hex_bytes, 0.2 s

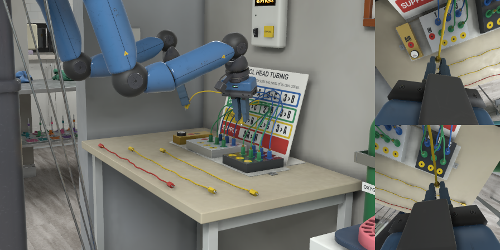R 166 285 1573, 14 96 25, 87 0 -49, 14. L -7 287 1874, 29 96 0, -2 1 -100, 14. Base. Camera 466, 0 20 98, 100 -1 0

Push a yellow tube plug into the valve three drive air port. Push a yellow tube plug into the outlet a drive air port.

8837518917C099E8AFFFF87E8A78928379A375BFFF800800800
